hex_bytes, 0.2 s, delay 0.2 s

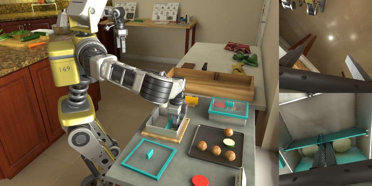R 145 612 870, 0 100 0, 40 0 91, 6. L -127 387 1388, 0 100 0, -32 0 95, 110. Base. Camera 637, -2 45 89, 100 4 0

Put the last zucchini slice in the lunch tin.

806798804800800800FFF800800800800800800000800800800
